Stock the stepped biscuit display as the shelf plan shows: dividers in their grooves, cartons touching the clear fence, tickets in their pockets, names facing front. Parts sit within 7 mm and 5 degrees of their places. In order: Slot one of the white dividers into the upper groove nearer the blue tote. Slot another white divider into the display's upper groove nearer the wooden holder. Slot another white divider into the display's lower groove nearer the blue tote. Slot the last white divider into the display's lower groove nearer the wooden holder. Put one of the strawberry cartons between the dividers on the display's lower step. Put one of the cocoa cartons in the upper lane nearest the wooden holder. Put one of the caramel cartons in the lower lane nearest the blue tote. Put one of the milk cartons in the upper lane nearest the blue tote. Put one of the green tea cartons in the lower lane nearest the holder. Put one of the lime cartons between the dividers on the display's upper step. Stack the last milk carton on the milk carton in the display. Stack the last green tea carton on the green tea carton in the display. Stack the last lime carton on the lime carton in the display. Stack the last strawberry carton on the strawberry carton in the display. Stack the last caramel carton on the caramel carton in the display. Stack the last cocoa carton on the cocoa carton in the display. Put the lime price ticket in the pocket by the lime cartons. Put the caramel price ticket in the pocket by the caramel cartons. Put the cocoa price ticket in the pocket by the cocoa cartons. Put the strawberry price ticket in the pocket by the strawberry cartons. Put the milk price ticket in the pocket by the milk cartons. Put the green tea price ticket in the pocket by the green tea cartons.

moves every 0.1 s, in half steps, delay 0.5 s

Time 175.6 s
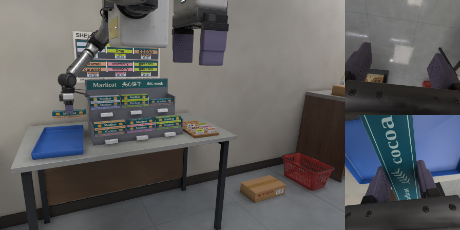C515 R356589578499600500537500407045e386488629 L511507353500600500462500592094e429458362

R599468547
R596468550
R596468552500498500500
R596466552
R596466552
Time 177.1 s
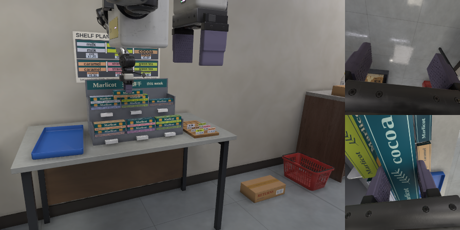C515 R435562612499600500540500409045e396450639 L511508353500600500462500592094e429459362

R581504580
R578506580
R574512576e537564507
R567516569e544562506
R555518555
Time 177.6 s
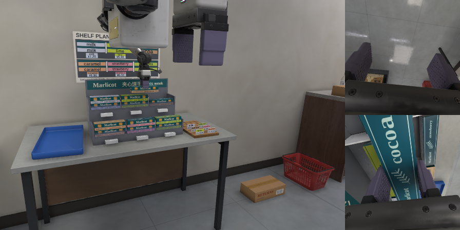C515 R458558630499600500541500409045e398456640 L511507353500600500462500592094e429459362

R534518536
R515510519
R504504507
R500500500500500500500
R500500500
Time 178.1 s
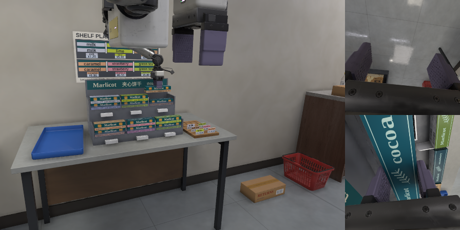C515 R478561650500600500542500409045e406473641 L511508353500600500462500592094e429458362

R500500500
hold
R499508499
R500520497
R500536497
R501546499
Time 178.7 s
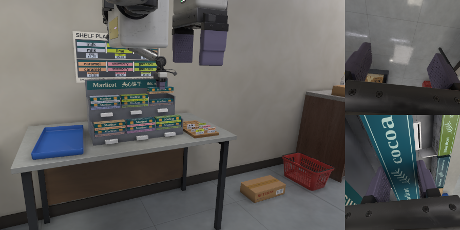C515 R481563653500600500542500409045e410479641 L511507353500600500462500592094e429459362

R500542500
R500528500
R499514501
hold
hold
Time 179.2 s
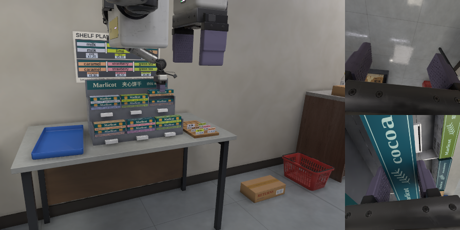C515 R481569653500600500542500409045e411481641 L511507353500600500462500592094e429459362

R500502500500500500513
hold
hold
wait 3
R500498500
R500482500
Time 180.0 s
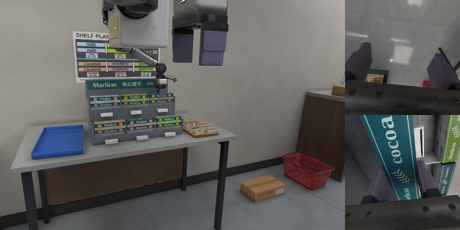C515 R481574653500600500542500409045e412485641 L511508353500600500462500592094e429459362

R500462500
R498438504504492504500
R498424507507484510500
R500422508507480510500
R500432508505482509500
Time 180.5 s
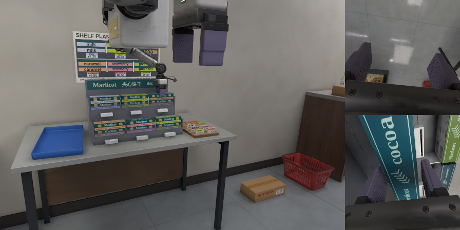C515 R481574653500600500542500409058e412485641 L511507353500600500462500592094e429459362

R498450507504488507500
R500466506
R500482503500498503500
hold
R500498500
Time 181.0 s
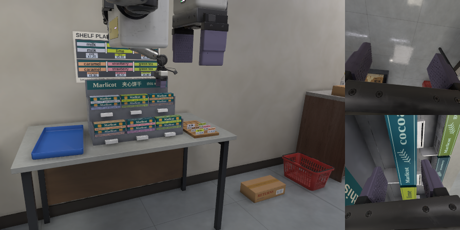C515 R481558654495600504550506414058e410477642 L511507353500600500462500592094e429459362

hold
hold
R500494500e501490501 L500492500e500492500
R500482500e501476501 L500480500e500480500
R500472500e500470500 L500472500e500472500
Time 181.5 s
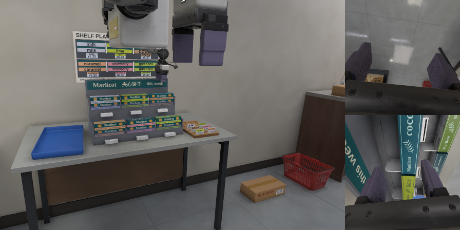C515 R480550655491599505555509417058e409474642 L511507353500600500462500592094e429459362

R500476500e500474500 L500478500e500474500
R500490500 L500490500
hold
hold
hold
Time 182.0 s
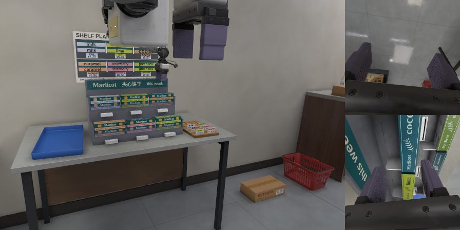C515 R480547655491599505555509417058e410472642 L511505353500600500462500592094e429457362

hold
B495500496
B484499487
B469499474
B455498462
B446495454
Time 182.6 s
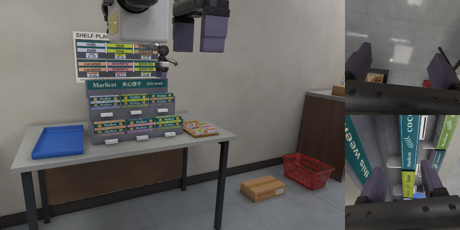C515 R480545655491599505555509417058e410469642 L511502353500600500462500592094e429453362

B441493451
B442492452
B448491456
B458491463
B472493475
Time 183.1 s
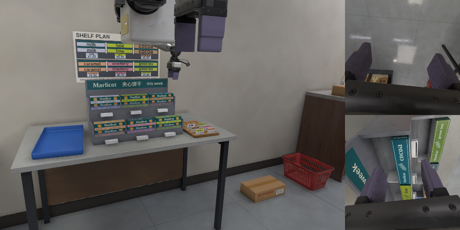C515 R506545658491599506547509412058e430469650 L511502355500600500470500595094e430453369

B487496488
hold
hold
hold
hold
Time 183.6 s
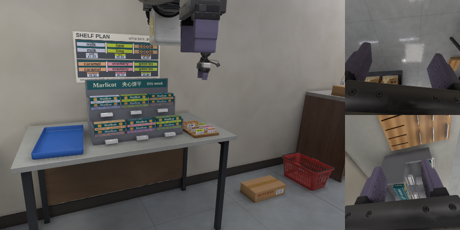C515 R555545664492599507533509406058e480469668 L512503364500600500485500599094e434453390

hold
R498518483500500500518
R495540466501496499500
R493560446503480492500
R492570439505462485500
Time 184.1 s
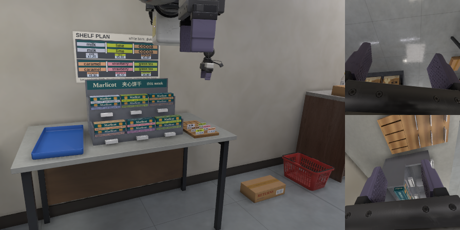C515 R558545663492599507532509406058e486469669 L511502364500600500486500599094e435453393

R492572439509446478500
R493572440514438474500
R493568443518434475500
R490568443520434478500
R492568445522434479500e518584469
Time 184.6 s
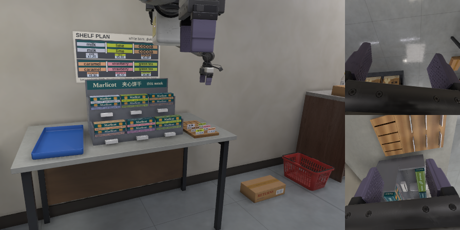C515 R557554656495600508542509410075e487472669 L511502364500600500486500599094e435453393

R490568446525434482500
R489568447529432487500
R489568447531434490500
R486568447531434492500
R485568449530434497500
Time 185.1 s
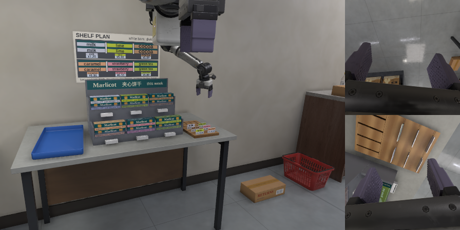C515 R555573640508597524585506448076e490484666 L511503364500600500486500599094e435453393

R485572451530438502500e532594409
R484578454527444505500
R488578464518462505500
R494574479508480503500
R497558491503494500500
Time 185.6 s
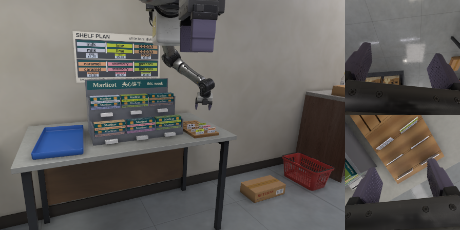C515 R551591627495586550600502507076e498510651 L511502364500600500486500599094e435453393

R499540496
R500520500
R501506501
hold
hold
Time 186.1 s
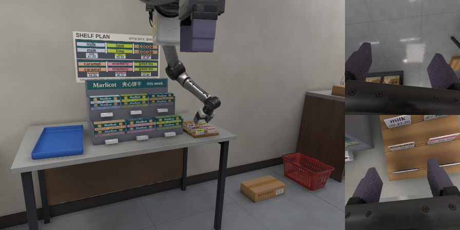C515 R549611618472576558591500542076e505529630 L511502364500600500486500599094e435453393

hold
hold
hold
R497500500
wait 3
R503514500
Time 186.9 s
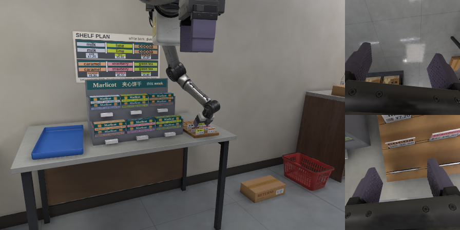C515 R549615617473576559591500542076e506531627 L511502364500600500486500599094e435453393

R503530500
R501540499
R500540500
R500538500
R501532499
R501520499
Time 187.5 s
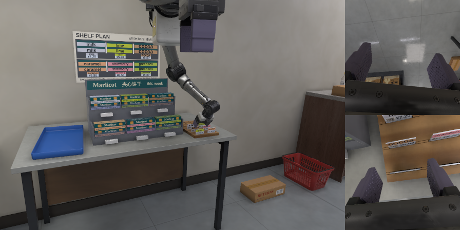C515 R548616618473576559591500542076e506531626 L511503364500600500486500599094e435453393

R500506500
hold
hold
R500500500500500500479
hold
